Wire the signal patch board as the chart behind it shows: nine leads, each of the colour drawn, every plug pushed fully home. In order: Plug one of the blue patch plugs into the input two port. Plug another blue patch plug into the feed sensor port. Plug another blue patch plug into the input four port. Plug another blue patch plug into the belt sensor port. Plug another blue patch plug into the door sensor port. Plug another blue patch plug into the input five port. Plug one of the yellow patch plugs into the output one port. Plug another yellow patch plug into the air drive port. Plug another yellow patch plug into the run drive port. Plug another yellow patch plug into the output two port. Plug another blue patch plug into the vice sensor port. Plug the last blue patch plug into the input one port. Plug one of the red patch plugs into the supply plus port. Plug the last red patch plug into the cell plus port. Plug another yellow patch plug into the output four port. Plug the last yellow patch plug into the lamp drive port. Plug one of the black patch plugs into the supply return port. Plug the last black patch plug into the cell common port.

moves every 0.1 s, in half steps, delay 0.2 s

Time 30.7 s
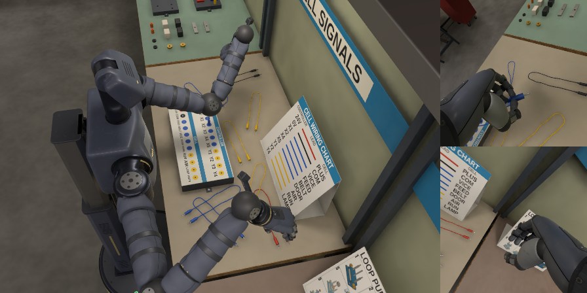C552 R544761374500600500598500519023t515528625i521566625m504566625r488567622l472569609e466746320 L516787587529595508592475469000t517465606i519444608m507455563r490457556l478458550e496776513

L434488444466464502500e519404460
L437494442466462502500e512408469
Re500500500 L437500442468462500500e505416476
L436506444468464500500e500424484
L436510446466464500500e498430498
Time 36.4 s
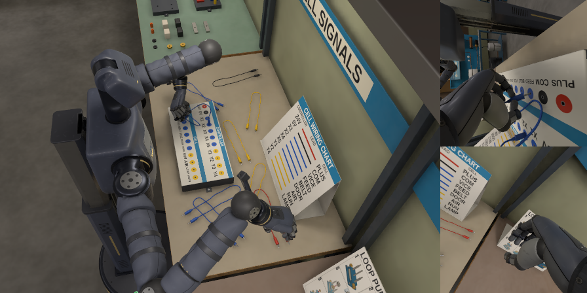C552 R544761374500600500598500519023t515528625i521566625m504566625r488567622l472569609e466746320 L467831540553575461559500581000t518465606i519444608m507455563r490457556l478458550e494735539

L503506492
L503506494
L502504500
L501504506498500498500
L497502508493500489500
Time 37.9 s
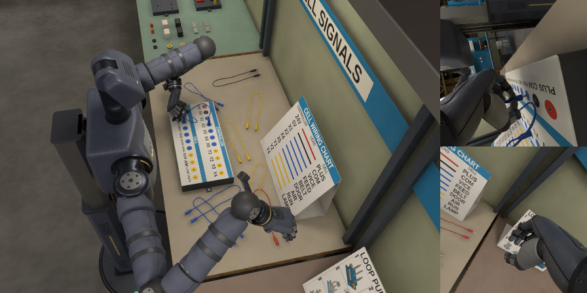C552 R544761374500600500598500519023t515528625i521566625m504566625r488567622l472569609e466746320 L464831542566559452559500581000t517465606i518444608m507455563r490457556l478458550e487740553

L500504500t502487493i502513491
L502504502t503486492i500515489
Lt504485491i501517488
Lt504486492i503515490
Lt504485492
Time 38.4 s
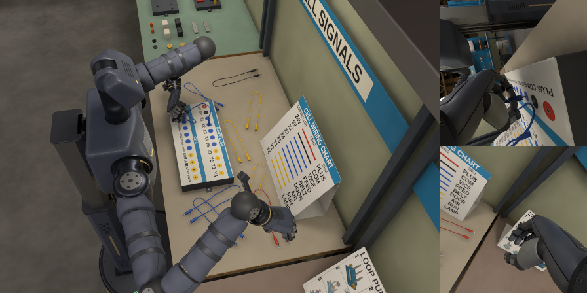C552 R544761374500600500598500519023t515528625i521566625m504566625r488567622l472569609e466746320 L464832542566559452559500581000t517465606i518444608m507455563r490457556l478458550e487741553

L500502498t504482489i504518487
L500506498500502502500t504480487i505520485
R500500500 L498512498498502504500t504479487
L500516500497500506500i505521484
R500500502 L500516502497498506500t505479487
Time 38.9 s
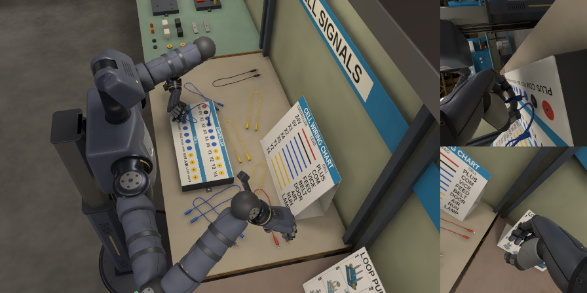C552 R544761374500600500598500519023t515528625i521566625m504566625r488567622l472569609e466746320 L464833542564559452559501580000t516465606i518444608m507455563r490457556l478458550e488742553

L498518502497500506500
L500518504497500508500
L500516504497500508500
L498514504497500506500
L498514504497500506500
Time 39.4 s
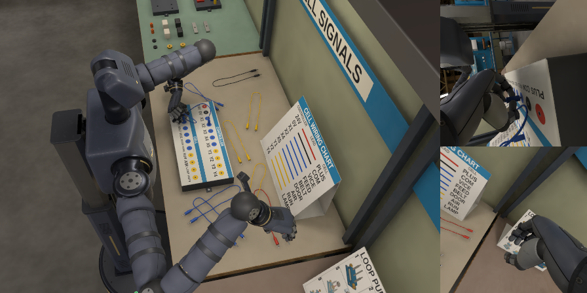C552 R544761373500600500598500519023t515528625i521566625m504566625r488567622l472569609e466746320 L464835542561561450559507581000t515464606i519444608m507455563r490457556l478458550e488744553

L497510506
R500498502 L495508505502500498500
L493510505505500495500
L495512505505500491500t505479487i505521485
L497512506505500491500
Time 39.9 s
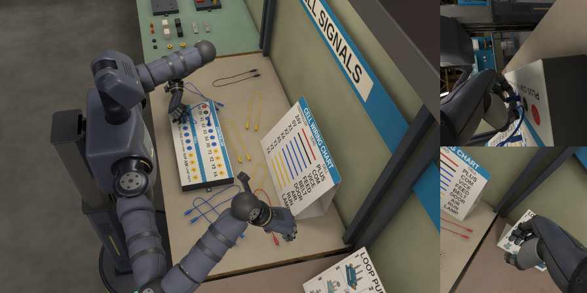C552 R544761373500600500598500519023t515528625i521566625m504566625r488567622l472569609e466746320 L464836542561561450559507581000t515464606i519444608m507455563r490457556l478458550e488745553

L498512504
L498510502500500502500
L498508500
L498504500
hold
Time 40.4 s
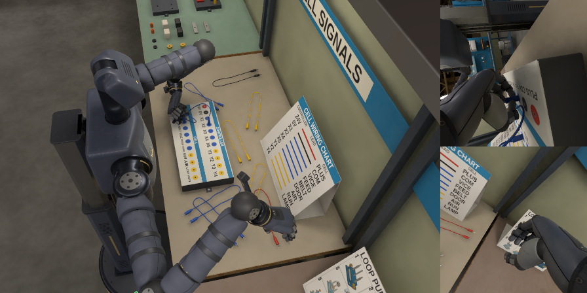C552 R544761374500600500598500519023t515528625i521566625m504566625r488567622l472569609e466746320 L464836542563560451559504581000t514464605i518444608m507455563r490457556l478458550e487745554

L498504498
R498498500
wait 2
Rt500495501i500506501m500497497r500499499
Rt500484502i498519502m501484486r501489493l501495499
Rt500471501i496530501m501477467r502477476l505478488
Rt500468497i495529497m501485462r502476457l507469468
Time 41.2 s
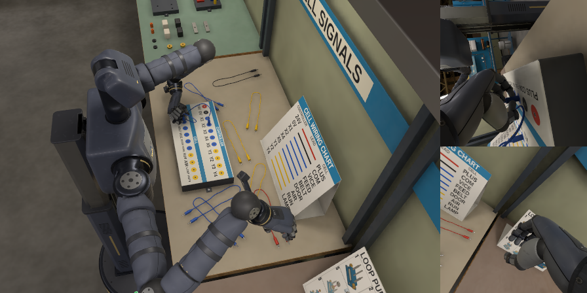C552 R544761374500600500598500519027t515525625i521570626m504563623r488565621l472569609e466746320 L464836542563560451559504581000t514464606i518444609m507455563r490457556l478458550e487745554

Rt500477496i496519496m501495471r502489459l505478459
Rm501500483r501498473l501493469
Rr500500490l499502486
Rm500500496r500500496l500501495
R500500502t500508501i500497501l500501496
